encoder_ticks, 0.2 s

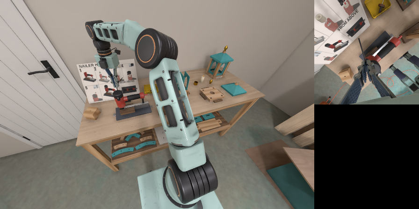R joints -1 41 37 60 -23 85 -118, 592 197 233, 0 0 -100, -50 -87 0, 3. Torso joints 281. Base. Camera -3 111 618, 66 -20 -72, -30 -96 0
2042,2514,2465,2733,1784,3020,702,3,281,0,0,2048

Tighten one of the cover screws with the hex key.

2064,2530,2522,2729,1743,3030,411,0,281,0,0,2048
